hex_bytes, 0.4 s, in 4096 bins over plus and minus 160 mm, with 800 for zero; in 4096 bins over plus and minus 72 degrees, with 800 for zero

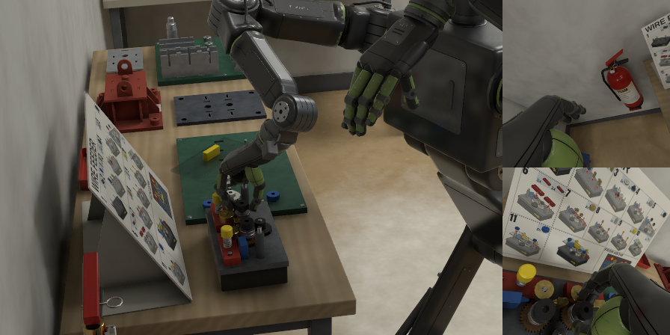R -50 797 1338, 0 100 0, -96 0 29, 29, tips 14 25 124, 23 69 125, 7 68 125, -10 41 61, -22 40 55. L 169 488 1065, 0 100 0, 85 0 53, 96, tips 15 12 123, 21 -106 124, 4 -106 125, -13 -107 122, -28 -104 102. Base. Camera 1766, -2 47 88, 100 4 0

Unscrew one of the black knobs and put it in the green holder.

7FB81480280D803D7BB138008008008008008008008008008027EE82C80A7EB8218008017FF800800800000800800800800800800800800800800800800800800800800800800
